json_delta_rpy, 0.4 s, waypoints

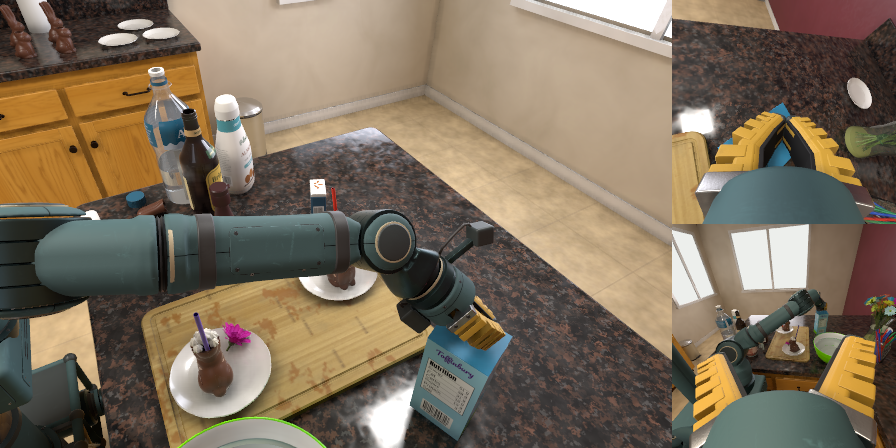R 338 -81 475, -15 99 -7, 98 16 10, 87. L 531 782 227, 49 59 -64, 86 -43 26, 0. Camera 721 445 689, -65 38 -66, 49 87 2

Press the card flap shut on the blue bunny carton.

{"right": {"position": {"x": -0.1, "y": -0.5, "z": -0.3}}, "left": {"position": {"x": -0.9, "y": 1.6, "z": -14.3}, "rotation": {"roll": 0.1, "pitch": -0.1, "yaw": 0.0}}}
